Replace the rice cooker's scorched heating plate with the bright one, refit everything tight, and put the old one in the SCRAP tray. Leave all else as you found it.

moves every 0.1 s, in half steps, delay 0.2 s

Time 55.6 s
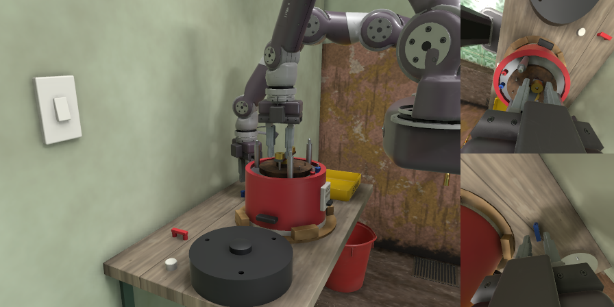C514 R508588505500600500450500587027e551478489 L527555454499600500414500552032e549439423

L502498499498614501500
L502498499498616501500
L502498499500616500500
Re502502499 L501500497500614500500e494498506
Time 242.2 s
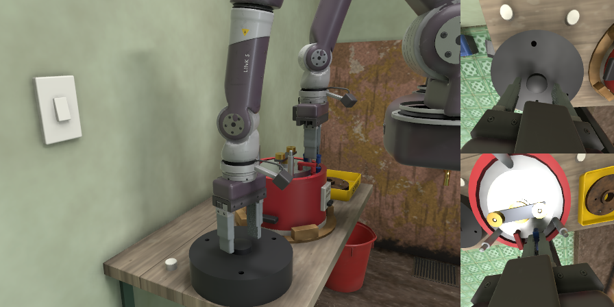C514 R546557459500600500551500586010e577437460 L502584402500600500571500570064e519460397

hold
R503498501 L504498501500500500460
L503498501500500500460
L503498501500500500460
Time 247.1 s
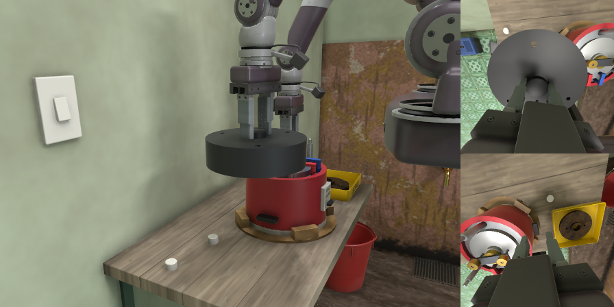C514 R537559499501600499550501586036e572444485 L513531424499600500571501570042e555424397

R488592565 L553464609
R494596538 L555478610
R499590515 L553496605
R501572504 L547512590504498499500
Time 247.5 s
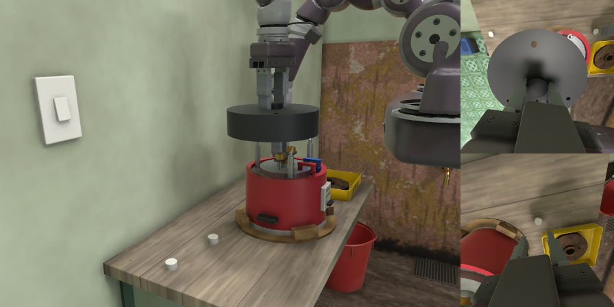C514 R534576512501600499550501586041e566457494 L522524443499600499571501571042e559423401

R501544497 L537526568
R501520496 L522532541
R501504497 L511528522
hold
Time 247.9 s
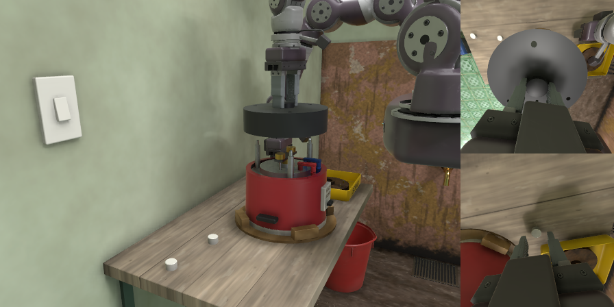C514 R533589513501600499550500586041e562470498 L531527460500600500570500571042e559426411

hold
hold
hold
hold
hold
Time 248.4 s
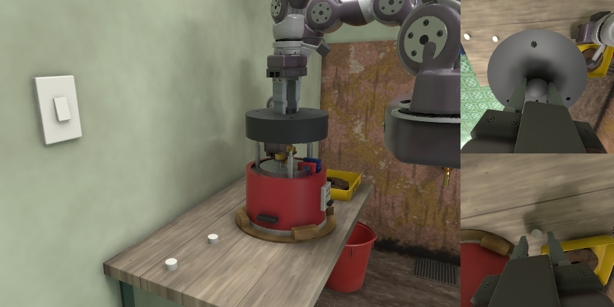C514 R534589513500600500550500586041e562470498 L532530461500600500570500571042e559428414

R501498496 L501498497
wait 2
L501498497
hold
L501502497
L501518497
L503538497
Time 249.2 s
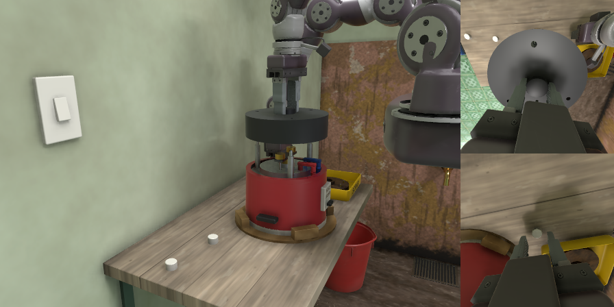C514 R533589513500600500550500586041e562470497 L532530461500600500570500571042e558428415

L501552497
R502502499 L501556497
R502518499 L502552499
R499536498 L502542499
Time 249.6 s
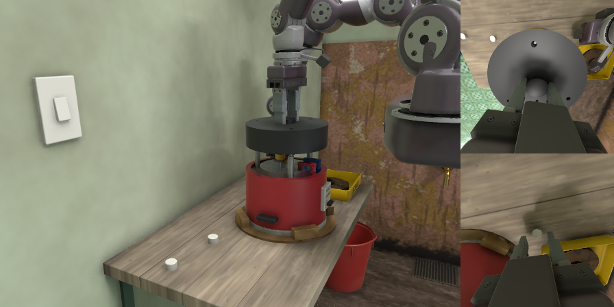C514 R533589513500600500550500586041e562470498 L532539461500600500570500571042e556433419

R499540498 L501528497
R501532497 L501518497
R503516497 L501508497
hold
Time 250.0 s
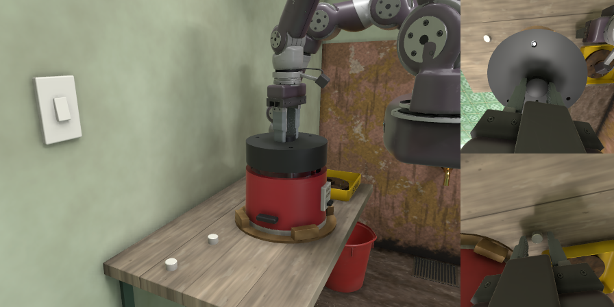C514 R533596513500600500550500586041e561476498 L532547461500600500570500571042e554436422

hold
R500498500501500502460
R500498500
hold
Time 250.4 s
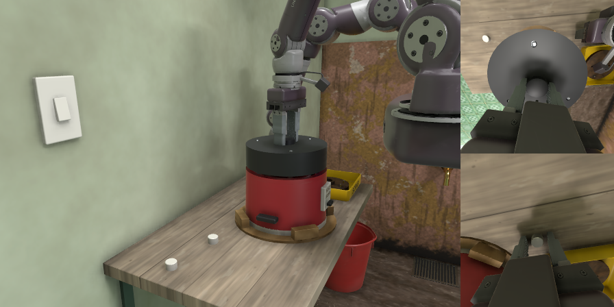C514 R533598513500600500550500586041e560478498 L532548461500600500570500571042e554437423

hold
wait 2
L501508497
L501516497500500500521
L502512499
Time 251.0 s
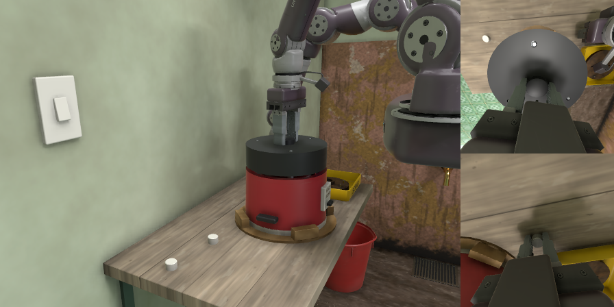C514 R533598513500600500550500586023e560478498 L532549461500600500570500571042e553437423

hold
hold
R501494497 L501496497500502500500
R501476497 L501478496
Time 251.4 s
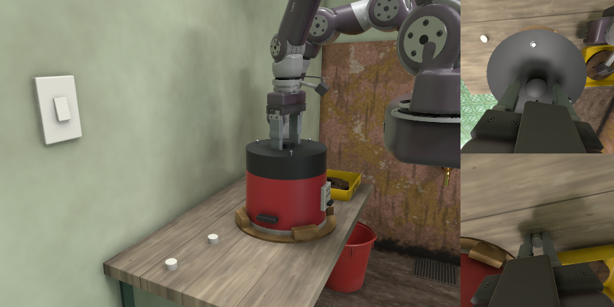C514 R533598513500600500550500586023e560478498 L532551461500600500570500571063e553438424

R501452497 L496460493500504500500
R503422495 L478460478500512500497
R505398490 L457472459500522500500
R506384481 L434484440500528500497
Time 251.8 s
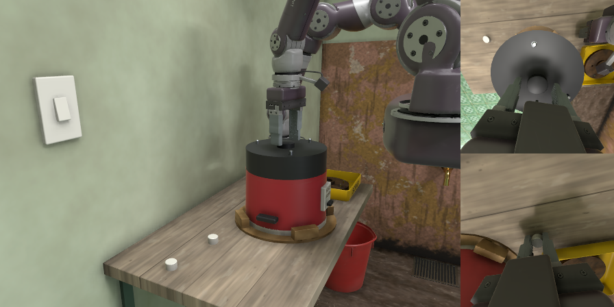C514 R533591513499600500550500586023e562469497 L531546460500600500572500569061e554435420

R508378474 L414492423499530503494
R513380462 L403502416499530503500
R518384452 L400512413499530503497
R522392438 L400522413499530503500
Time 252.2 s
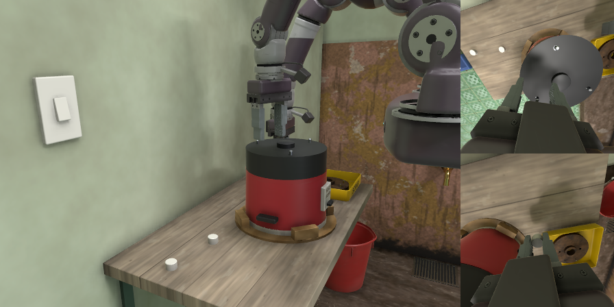C514 R535567509499600501550500586023e570449490 L515543448501600501585499553054e546434413

R526402426 L402530414499528503497
R532416412 L403540416499528503500
R537430401 L406550419497528503500
R536452404 L412562424497528503500
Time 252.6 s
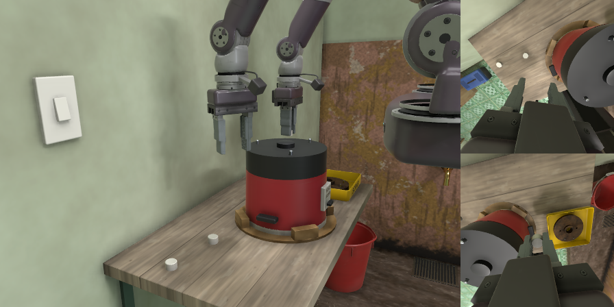C514 R538548498499600501550500586023e579436481 L497547433501600501593499537048e536437408

R533472413 L417572428499526503495
R526492432 L427588438499524503500
R520504451 L438600447499522503500
R513504475499500498500 L455610460499520504500
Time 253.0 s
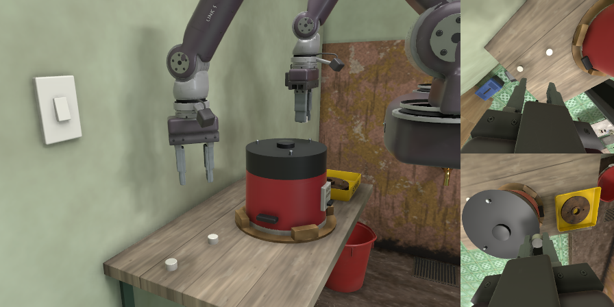C514 R545537478499600501550500586023e590427470 L478560417502600501598498518043e520449402

R506500492 L470608472499516504500
L485588486499510503500
L496562495499506503500
L500532500
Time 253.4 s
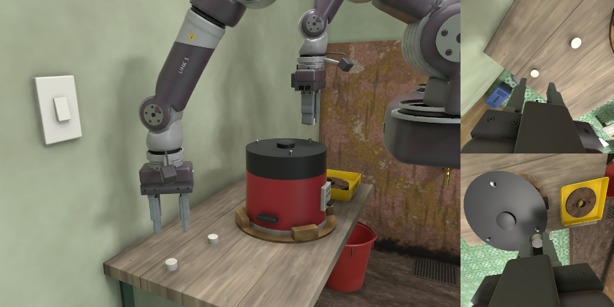C514 R547538472500600500550500586023e591426467 L467584408501600500600498502043e507473398

hold
hold
hold
hold
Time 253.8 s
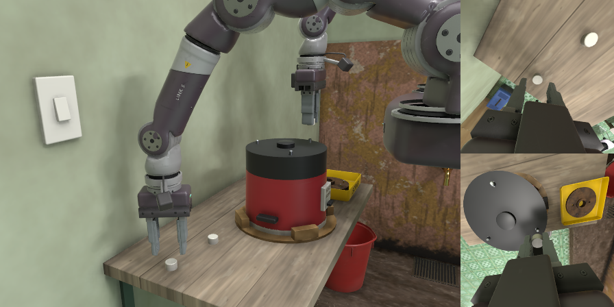C514 R547538472500600500550500586023e591426467 L467590408501600500600499501043e506476398

hold
R503500501 L503498501
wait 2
R503498501
hold
R503502501
R504518501
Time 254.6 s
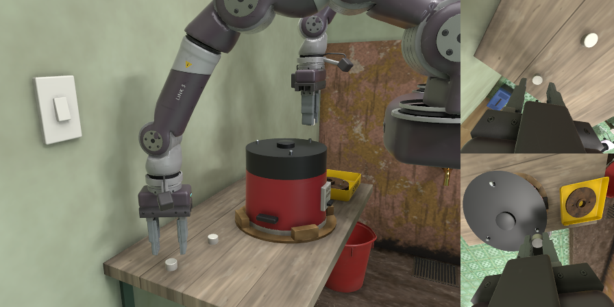C514 R547538472500600500550500586023e591426467 L467590408500600500600500501043e506476399

R504534501 L503502501
R503538501 L504518501
R503534501 L504536501
R502524499 L504540501
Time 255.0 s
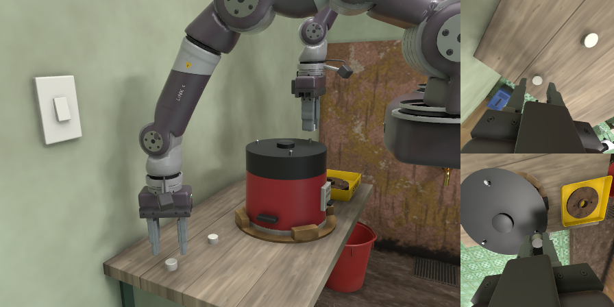C514 R547543472500600500550500586023e588428467 L467591408500600500600500501043e506476399

R504516499 L504532499
R504508501 L502516499
R504504501
hold
